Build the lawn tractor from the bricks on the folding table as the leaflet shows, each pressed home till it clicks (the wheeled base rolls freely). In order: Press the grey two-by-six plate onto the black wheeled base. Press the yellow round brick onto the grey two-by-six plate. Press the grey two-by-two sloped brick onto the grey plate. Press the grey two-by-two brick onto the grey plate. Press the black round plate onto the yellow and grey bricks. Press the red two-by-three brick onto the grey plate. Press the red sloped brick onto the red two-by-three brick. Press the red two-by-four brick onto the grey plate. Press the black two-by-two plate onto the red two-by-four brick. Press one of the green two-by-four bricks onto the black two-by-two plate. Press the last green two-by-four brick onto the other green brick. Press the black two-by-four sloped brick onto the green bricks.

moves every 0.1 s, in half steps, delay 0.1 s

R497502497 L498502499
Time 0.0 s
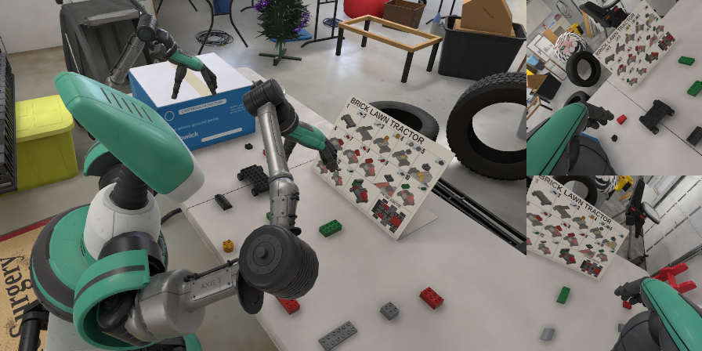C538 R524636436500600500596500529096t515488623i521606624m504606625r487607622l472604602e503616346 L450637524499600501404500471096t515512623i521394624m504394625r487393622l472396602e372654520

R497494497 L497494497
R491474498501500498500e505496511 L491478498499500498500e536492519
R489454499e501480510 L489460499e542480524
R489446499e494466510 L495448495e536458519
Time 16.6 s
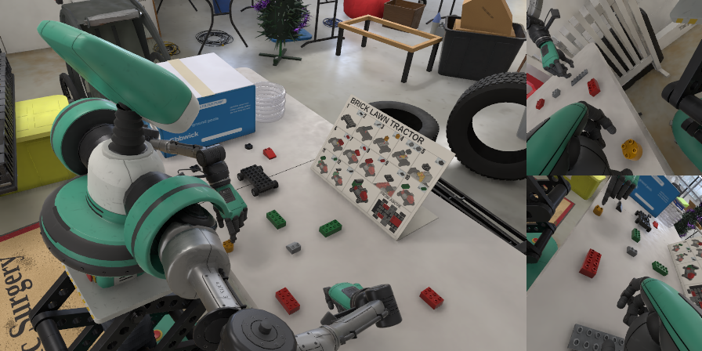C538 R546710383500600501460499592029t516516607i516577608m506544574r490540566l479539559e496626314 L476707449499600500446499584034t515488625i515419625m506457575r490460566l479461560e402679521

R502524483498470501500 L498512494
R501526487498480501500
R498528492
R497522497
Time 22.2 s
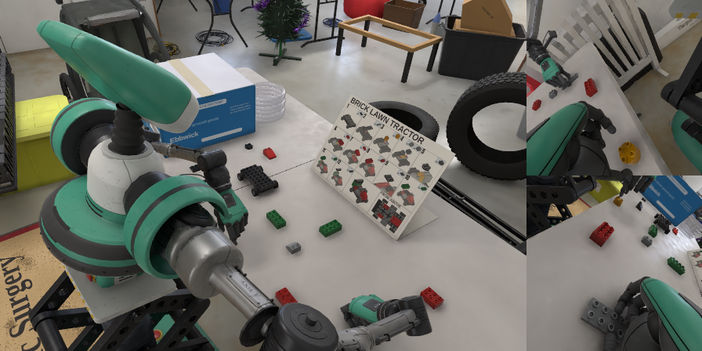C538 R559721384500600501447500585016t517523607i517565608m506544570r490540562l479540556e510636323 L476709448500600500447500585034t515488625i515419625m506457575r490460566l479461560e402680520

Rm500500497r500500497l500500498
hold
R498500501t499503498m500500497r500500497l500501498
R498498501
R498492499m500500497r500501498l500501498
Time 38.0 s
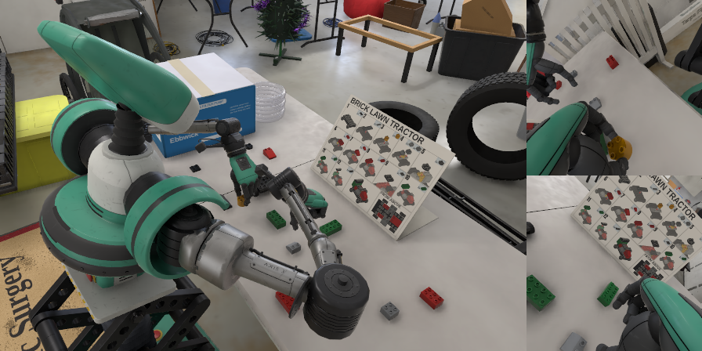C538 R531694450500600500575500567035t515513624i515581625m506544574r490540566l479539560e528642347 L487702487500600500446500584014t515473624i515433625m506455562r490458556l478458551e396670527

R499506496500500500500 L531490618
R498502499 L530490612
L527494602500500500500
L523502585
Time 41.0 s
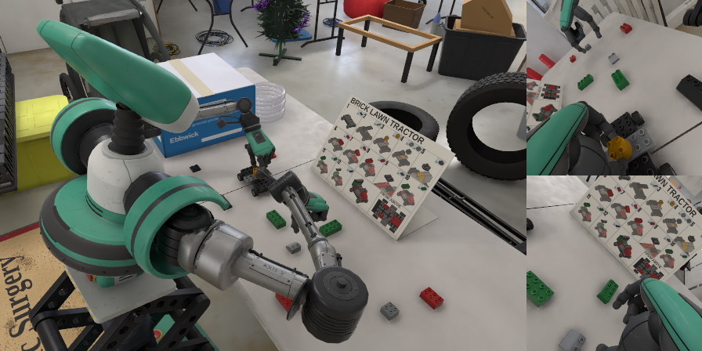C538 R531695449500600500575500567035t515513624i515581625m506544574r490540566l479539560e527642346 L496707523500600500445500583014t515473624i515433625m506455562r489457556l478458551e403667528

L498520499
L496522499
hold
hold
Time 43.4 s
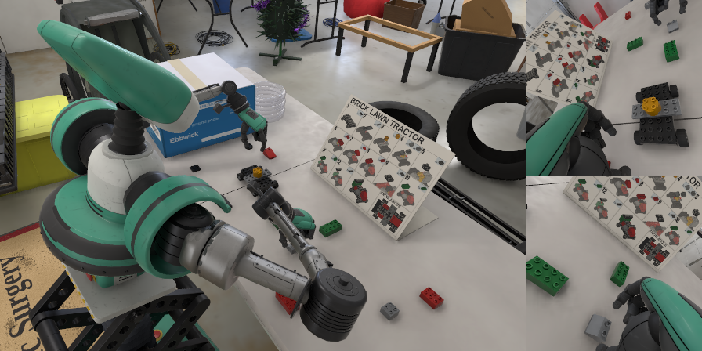C538 R524709448500600500584500554035t515513624i515581625m506544574r490540566l479539560e528649351 L492698551500600500406500534029t514484624i515423625m506456574r490460566l479461560e391661532

L484500581502444499500
L484502581500442500500
L484510581500442500500
L486522572502444499500
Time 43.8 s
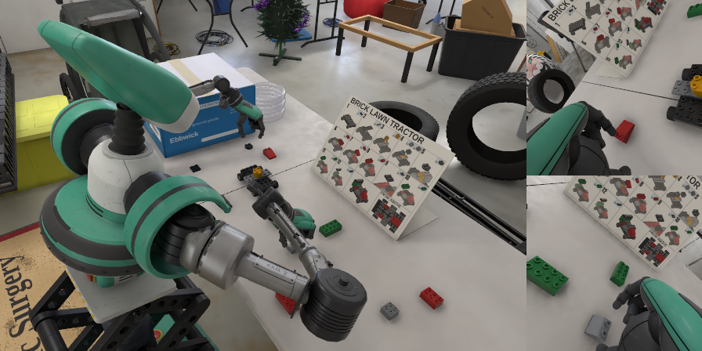C538 R524709448500600500584500554035t515513624i515581625m506544574r490540566l479539560e528649351 L489698569500600499400500492029t514484624i515423625m506456574r490460566l479461560e388659532

L489542551502448499500
L493558529502452499500
L497560511502460499500
L498554499502470501500
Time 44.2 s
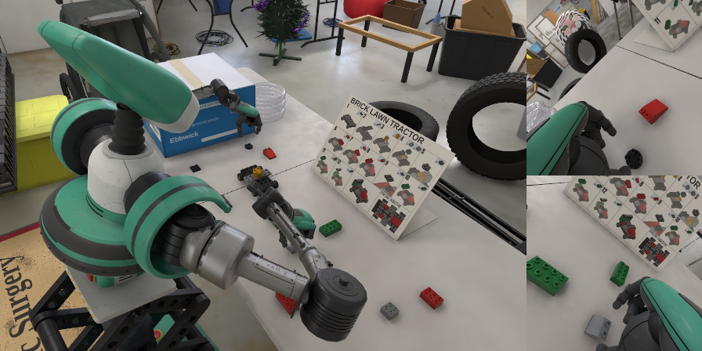C538 R524709448500600500584500554035t515513624i515581625m506544574r490540566l479539560e528649351 L488708580500600500411500455029t514484624i515423625m506456574r490460566l479461560e387662531

L497544495501484502500
L497532497
L497520497
hold
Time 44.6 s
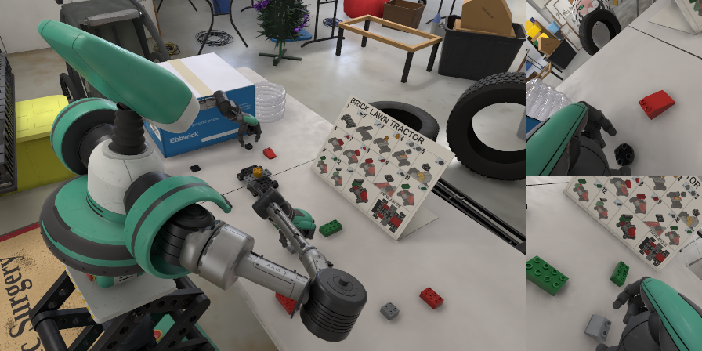C538 R524709448500600500584500554035t515513624i515581625m506544574r490540566l479539560e528649351 L488716580500600500416500446029t514484624i515423625m506456574r490460566l479461560e388665530

hold
hold
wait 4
R498508501t500506500i500495500
R499516502500502500500
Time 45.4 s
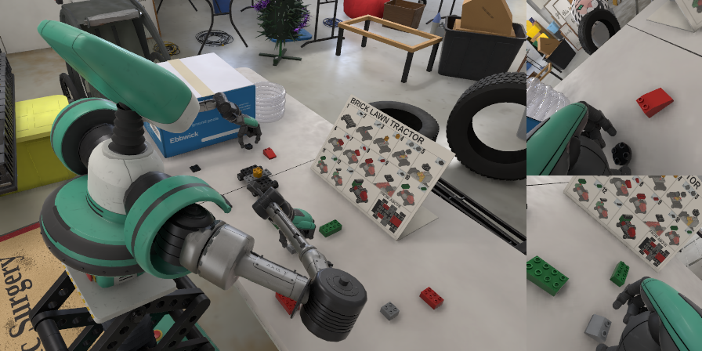C538 R524709448500600500584500554035t515513624i515581625m506544574r490540566l479539560e528649351 L488716579500600500415500447029t514484624i515423625m506456574r490460566l479461560e388665530

R496524501i500495500 L498500499
R496526499500502500500t500504500i500495500
R498524499t500503500e505506517
R498520499t500503500i500496500
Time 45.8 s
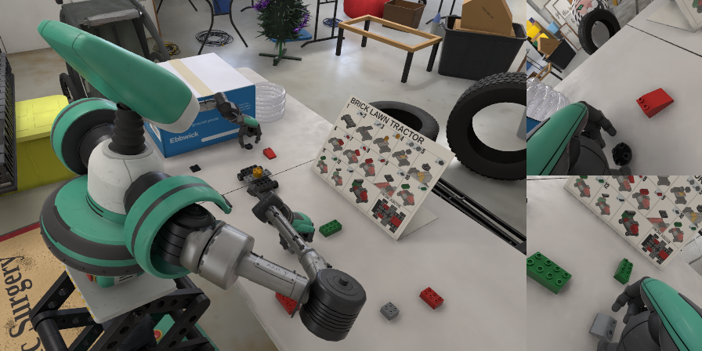C538 R524714448500600500585500553025t515519624i515575625m506544574r490540566l479539560e529651353 L488716580500600500415500447029t514484624i515423625m506456574r490460566l479461560e388665530

R498512501t500503500i500496500
R498508499t500504500i500496500
Ri500496500
Rt500504500i500496500
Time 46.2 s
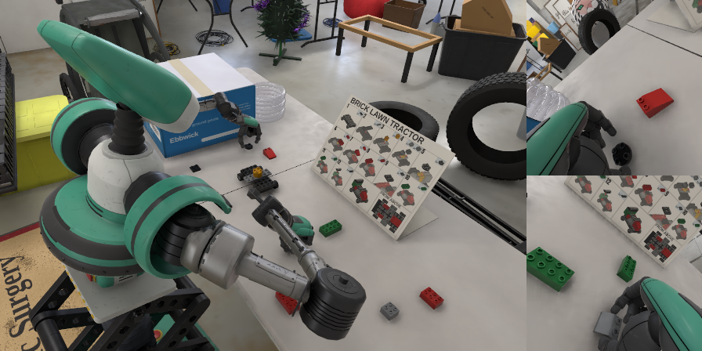C538 R524716449500600500585500553019t515523624i515570625m506544574r490540566l479539560e529651353 L488716580500600500415500447029t514484624i515423625m506456574r490460566l479461560e388665530

Rt500504500i500496500
Rt500501500i500501500
Rt500509498i501491498m500500499r500500499l500500499
Rt501520494i502480494m500500497r500500497l500500497
Rt502528490i504471489
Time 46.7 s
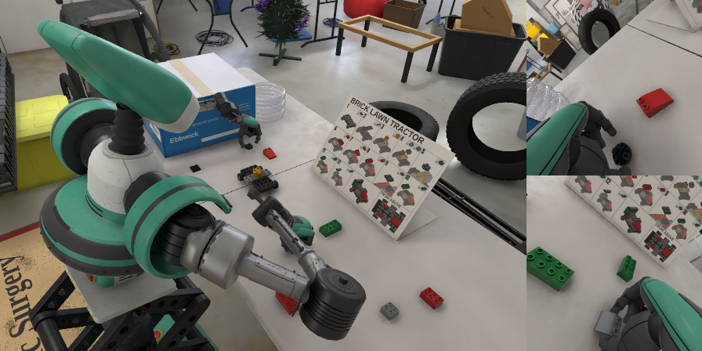C538 R524716448500600500585500553015t515526624i516568625m506544574r490540565l479539559e529651353 L488716579500600500415500447029t514484624i515423625m506456574r490460566l479461560e388665530

Rm500500497r500500497l501500497
Rt503528490i505472489m500500497r500500497l501501498
Rm500500497l501501498
Rm500500497r500500497l500500498
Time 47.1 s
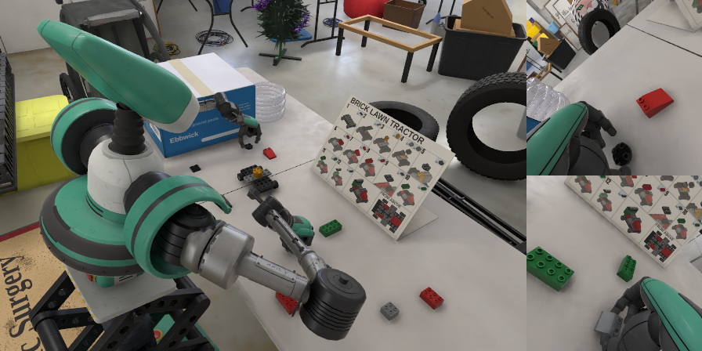C538 R524716448500600500585500553013t515527624i515567625m506544570r491540561l479540556e529651353 L488716579500600500415500447029t514484624i515423625m506456574r490460566l479461560e388665530

Rm500500497l500500498 Lt500503501i500496501
Rm500500497r499500497l500500498 Lt500511502i500486502
Lt500520501i500477500
Rt502528490i505471489m500500497r500501498l500501498 Lt501523499i501478498
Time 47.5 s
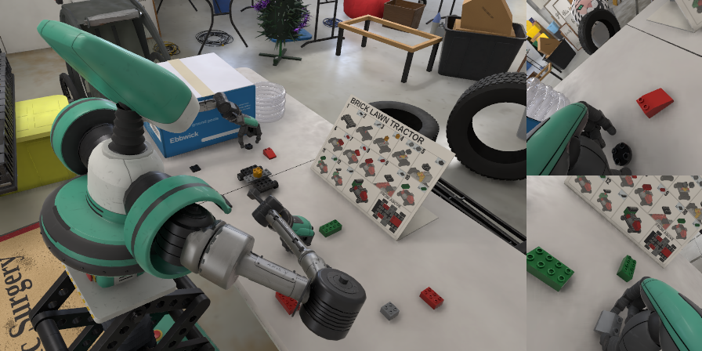C538 R524716448500600500585500553013t515527624i515567625m506544566r490540558l479540553e529651353 L488716580500600500415500447041t514491625i514413627m506456574r490460566l479461560e388665530

Lt501518497i501486496
Li501493498
Rt503528490m500501499r499501499l500501499 Li500497499
hold
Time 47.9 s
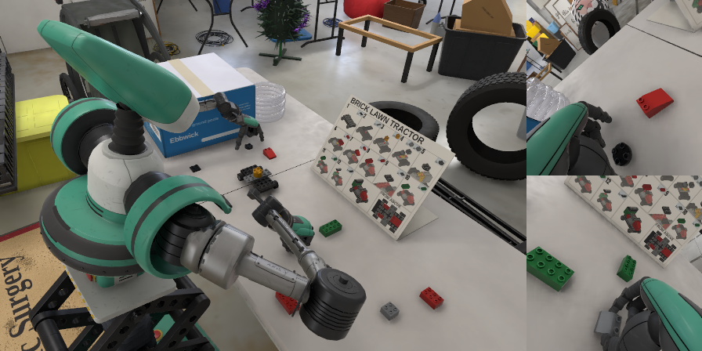C538 R524716448500600500585500553013t514527624i518567625m506544563r491541557l479541552e529651353 L488716580500600500415500447071t515512623i515394624m506456574r490460566l479461560e388665530

hold
Rt506528490r500502499
hold
R498494499 Lt500489502i500511502
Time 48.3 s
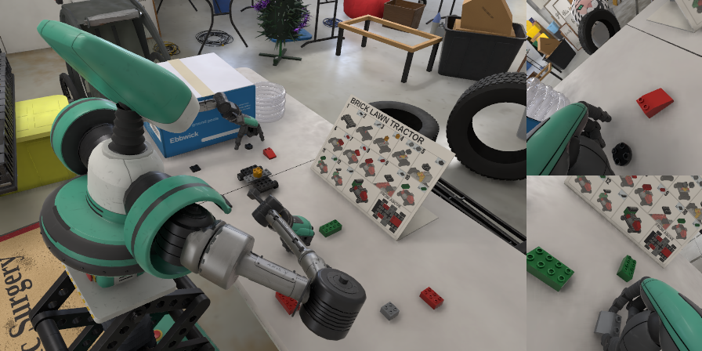C538 R524716448500600500585500553014t515527624i518567625m506545563r490543556l478542551e529651353 L488716580500600500415500447072t515512623i515395624m506456574r490460566l479461560e388665530

R498480499 Lt500484501i500516500
R498464499500496500500 Lt500484498i500516497
R498450499500486500500 Lt500489493i500512490
R494440508500472500500 Lt500490487i501511483
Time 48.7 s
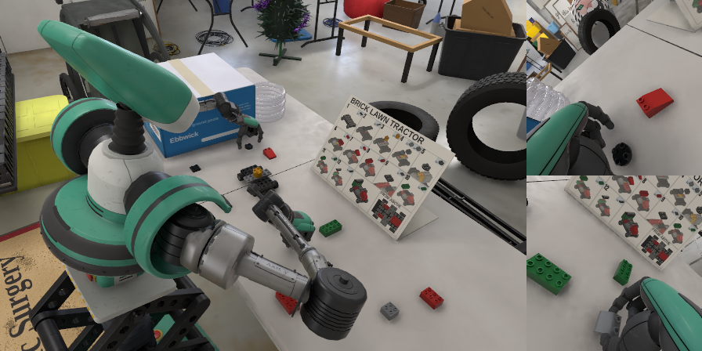C538 R524709448500600500582500557014t515527624i518567625m506545563r490543556l478542551e528649351 L488716580500600500415500447044t515494622i515414621m506456574r490460566l479461560e388665530

R487432522499460498500t506528490 Lt501490485i501509486
R475444546499454498500 Lt500495491i500503493
R461468572500448500500e523496564 Lt499498496i499500500
R453488589500444500500e526502584 Lt499496498i500502499m500500499r500500499l500500499
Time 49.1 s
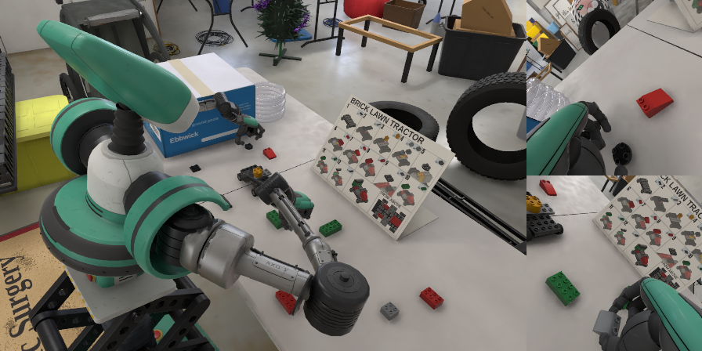C538 R519697458501600500559500581014t517527624i518567625m506545563r490543556l478542551e531645355 L488716579500600500415500447032t516486609i516422608m506456574r490460566l479461560e388665530

R450496594500444500500 Lt500498498i500501499m500501500r500500501
R450500594500444500500 Lt500497499i500502499r500499500
R448502592500444500500 Lt501500499i500499500r500500501
R448504592502446499500
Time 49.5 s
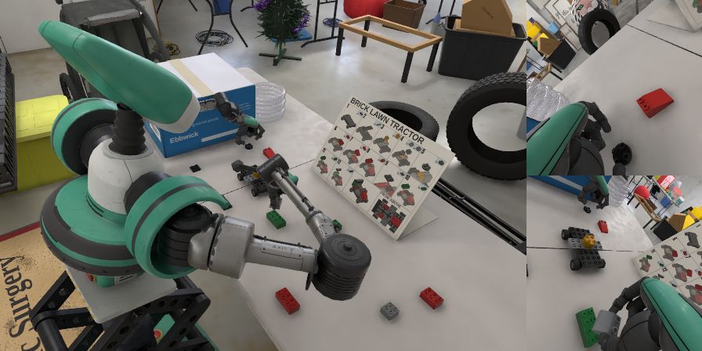C538 R509696479501600499520501598014t518527624i518567625m506545563r490543556l478542551e534646374 L488716579500600500415500447028t516483607i516423608m506457574r490460566l479461559e388665530

R448504594502446499500e496504602 Ll500500501
R450502594502444499500e489500606
R450502594502444499500
R451504589502448499500
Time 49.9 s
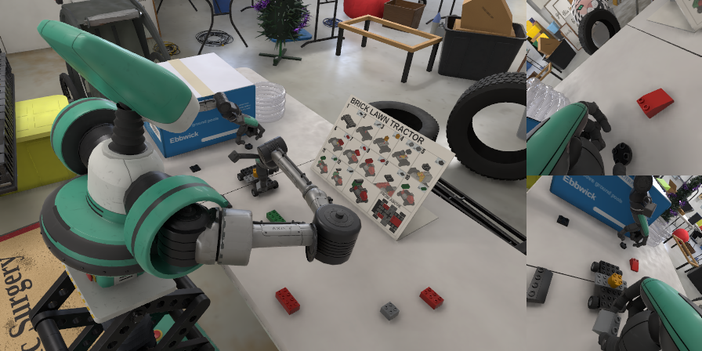C538 R499696499502600500478501598014t518527624i518567625m506545563r490543556l478542551e532646395 L488716579500600500415500447028t516483607i516422608m506457574r490460566l478461560e388665530

R453506581502452499500
R460512568502458499500
R467520554502468499500
R477526537502480499500
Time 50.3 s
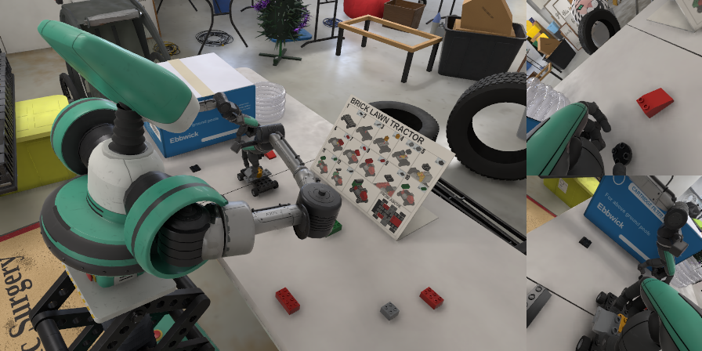C538 R490698515502600501449500586014t518527624i518567625m506545563r490543556l478542551e525649413 L488716580500600500415500447028t516483607i516422608m506457574r490460566l478461560e388665530

R488530518
R495524503500498500500
hold
hold
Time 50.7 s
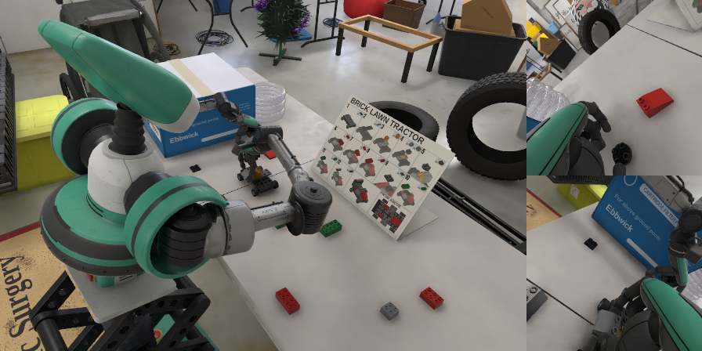C538 R489703518502600501445500584014t518527624i518567625m506545563r490543556l478542551e523652415 L488716579500600500415500447028t516483607i516422608m506457574r490460566l478461560e388665530

R498500499
hold
R500502500502502499500
R505504503502504499500
R505506503502506499500
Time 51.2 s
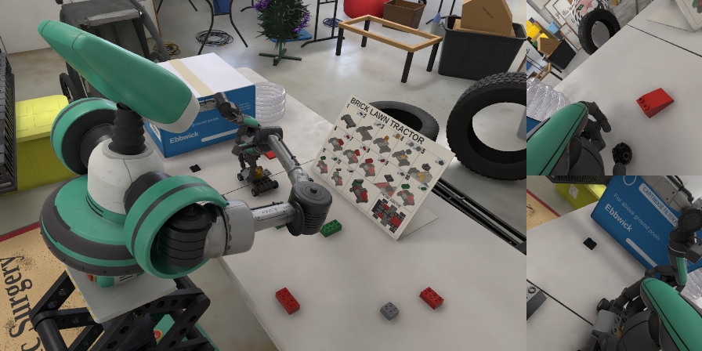C538 R490703519502600502447499585014t518527624i518567625m506545563r490543556l478542551e523652415 L488716580500600500415500447028t516483607i516422608m506457574r490460566l478461560e388665530

R503506503502506499500
R500506500
R499504498
R499504498
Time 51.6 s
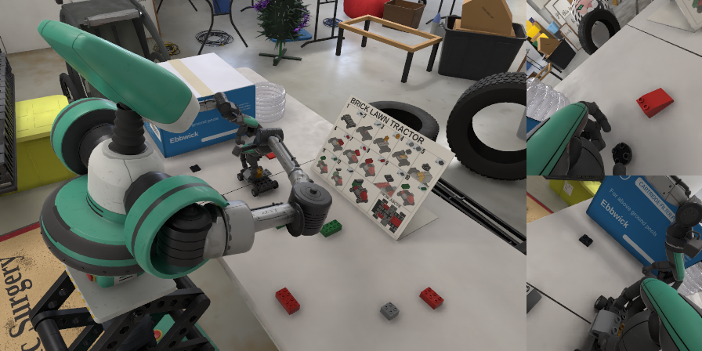C538 R490704519502600503449499586014t518527624i518567625m506545563r490543556l478542551e523652415 L488716580500600500415500447028t516483607i516422608m506457574r490460566l478461560e388665530

R498504499
R498506499
R498506499
R497506497
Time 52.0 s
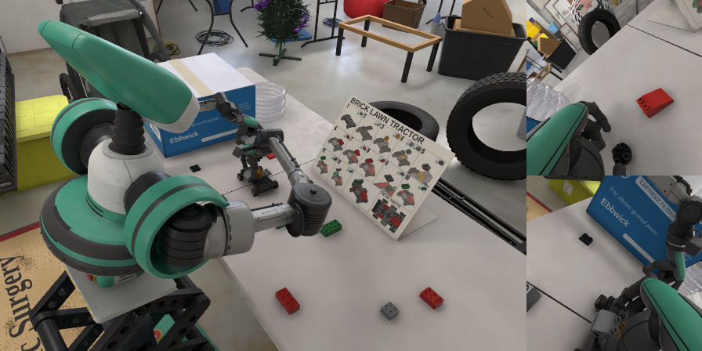C538 R491705520502600503449499586014t518527624i518567625m506545563r490543556l478542551e523653415 L488716580500600500415500447028t516483607i516422608m506457574r490460566l478461560e388665530

R497506497e494500510
Re492500510
hold
hold
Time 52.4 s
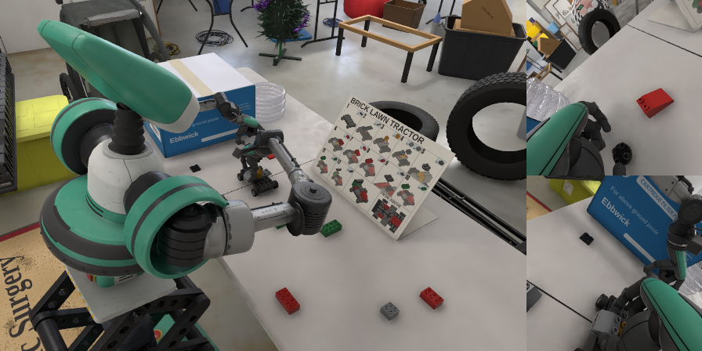C538 R491705519502600503449499586014t518527624i518567625m506545563r490543556l478542551e523652415 L488716580500600500415500447028t516483607i516422608m506457574r490460566l478461560e388664530

hold
hold
R498508499
R497512497t505529490i502472489
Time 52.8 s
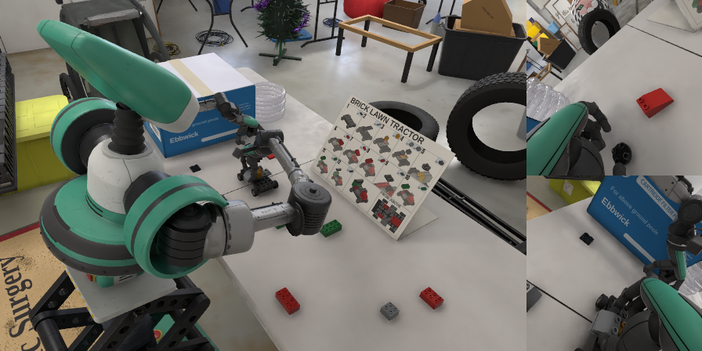C538 R491706520502600503449499586014t518527624i518567625m506545563r490543556l478542551e523652415 L488716579500600500415500447028t516483607i516422608m506457574r490460566l478461560e388665530

R497514497
R495518497
R495520497t502529489i495471487
R495522495
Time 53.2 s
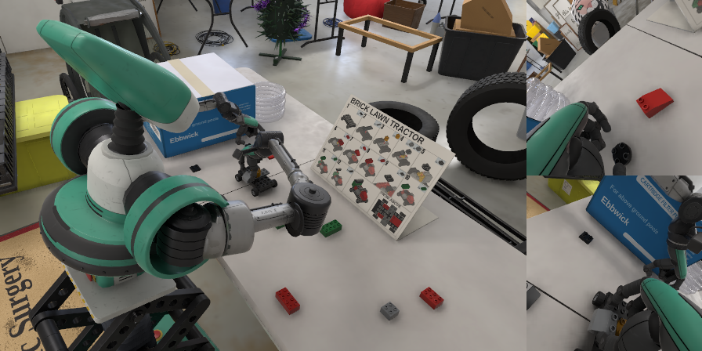C538 R490706520502600503449498586014t520526624i524566625m506545563r490543556l478542551e522653416 L488716579500600500415500447028t516483607i516422608m506457574r490460566l478461560e388664530

R498522494
Rt508529490i505474491
hold
Rt502529490i505473490 L498502501
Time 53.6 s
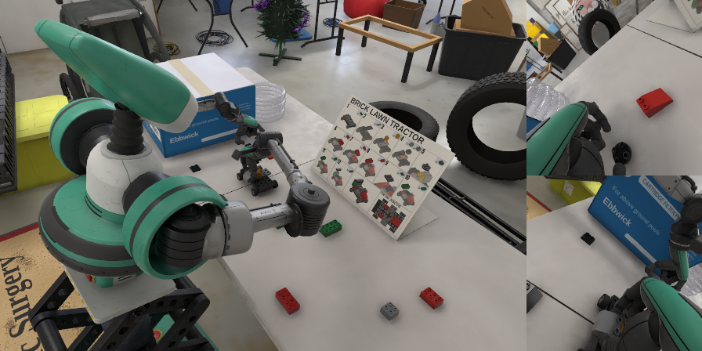C538 R490707520502600503448498586014t517527624i515567625m506545563r490543556l478542551e522653416 L488716579500600500415500447028t516483607i516422608m506457574r490460566l478461560e388665530

hold
hold
hold
R501514496t501520494i502480493
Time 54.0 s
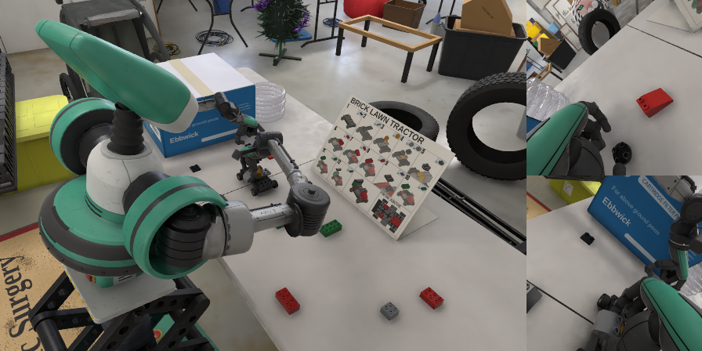C538 R490707520502600504449498586014t517527624i517567625m506545563r490543556l478542551e522653416 L488716579500600500415500447028t516483607i516422608m506457574r490460566l478461560e388665530

R501508496t500506499i500494499
R501504496t500499500i500501500
R499500498t500499500i500501500
R499498498t500498500i500502500
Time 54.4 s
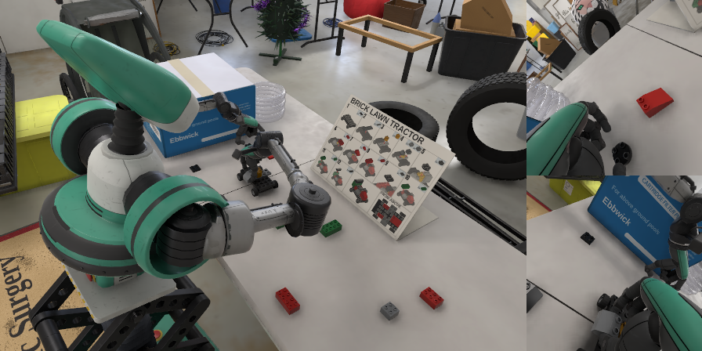C538 R490706519502600503449499586017t517525624i517569625m506545563r490543556l478542551e523653415 L488716580500600500415500447028t516483607i516422608m506457574r490460566l478461560e388665530

Rt500498500i500502500
R498496499t500493500i500506500m500499502r500499502l500499501
R497492497t499488500i499512500m500499506r500498504l500498504
R497484497t499490500i499510500m500498507r500496505l501497504
